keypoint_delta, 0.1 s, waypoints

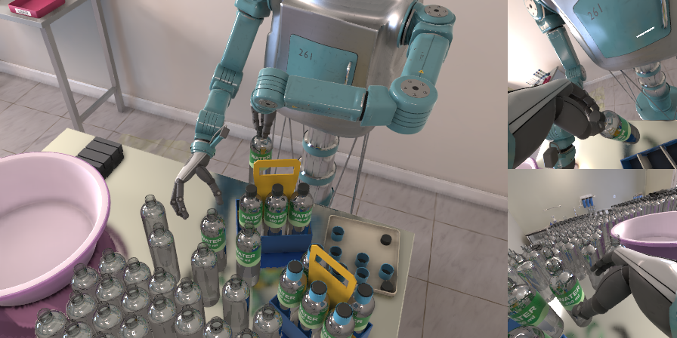R -110 837 704, 40 57 -72, -88 1 -48, 76, tips 16 1 125, 21 93 126, 4 93 125. L 39 719 866, 0 100 0, 23 0 -97, 20, tips 15 -28 124, 22 -63 125, 4 -63 125. Base. Camera 1003, 2 71 71, 100 -2 0

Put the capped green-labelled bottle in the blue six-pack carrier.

R500500501497500499505500502t500500500i500500500m500500500 L512475495498500513502500486t502478493i498513495m501506498 B500500500
